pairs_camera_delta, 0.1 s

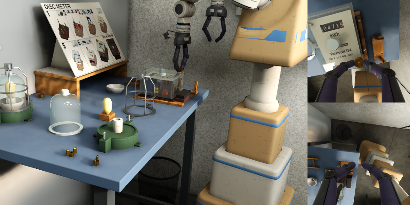R 272 -290 1522, -6 95 31, 95 15 -27, 15, tips 0 -16 146, 0 15 147. L 109 -143 1389, -5 95 31, 53 -24 81, 17, tips 0 17 145, 0 -16 145. Base. Camera 413, 5 -95 -31

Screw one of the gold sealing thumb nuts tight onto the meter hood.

R: position x=+0 y=+0 z=+0 grip=-1 thumb thumb_x=+0 thumb_y=-1 thumb_z=+0 index index_x=+0 index_y=+0 index_z=+0 | L: position x=-1 y=-1 z=+0 rotation rx=-0.6 ry=+10.0 rz=+3.2 grip=-15 thumb thumb_x=+0 thumb_y=-26 thumb_z=-13 index index_x=+0 index_y=+37 index_z=-21 | base forward=+0 left=+0 turn_left=+0.0
